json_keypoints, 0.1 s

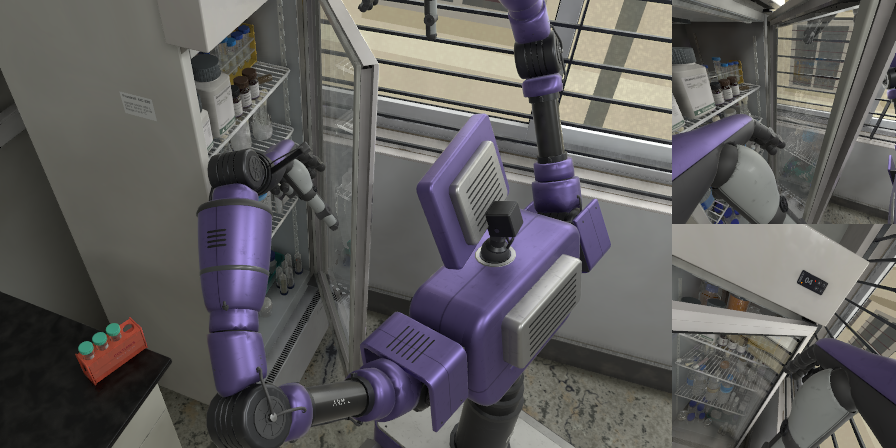R 613 -172 640, 8 20 -98, 98 16 11, 168, tips 26 -19 216, 37 182 218, 7 183 219, -22 184 213, -49 181 180. L 478 262 387, -34 -49 -80, -83 56 1, 168, tips 26 19 216, 42 -182 218, 11 -183 219, -17 -70 116, -38 -69 105. Camera -324 1060 1393, 49 -52 -70, -73 -68 0
{"right": {"points": [603.6, -196.2, 757.1, 521.1, -187.0, 629.2, 705.5, -157.3, 650.7], "thumb": [26.3, -18.6, 216.2], "index": [36.8, 182.4, 218.3], "middle": [7.0, 183.1, 219.3], "ring": [-21.9, 183.8, 212.8], "little": [-49.1, 180.8, 180.0]}, "left": {"points": [518.6, 320.7, 483.6, 399.6, 314.0, 388.5, 555.8, 209.4, 386.2], "thumb": [26.3, 18.8, 216.1], "index": [41.9, -182.4, 218.3], "middle": [11.2, -183.0, 219.2], "ring": [-17.5, -70.2, 115.8], "little": [-37.6, -68.6, 104.6]}}

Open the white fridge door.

{"right": {"points": [603.6, -196.0, 756.8, 521.2, -186.7, 628.9, 705.6, -156.9, 650.4], "thumb": [26.1, -18.5, 216.2], "index": [36.9, 182.3, 218.3], "middle": [6.9, 183.1, 219.3], "little": [-49.1, 180.7, 180.1]}, "left": {"points": [507.3, 281.7, 469.0, 387.6, 272.1, 375.2, 543.7, 167.5, 374.8], "thumb": [26.2, 18.5, 216.2], "index": [41.8, -181.7, 219.0], "ring": [-17.6, -70.4, 116.1], "little": [-37.2, -68.6, 104.4]}}
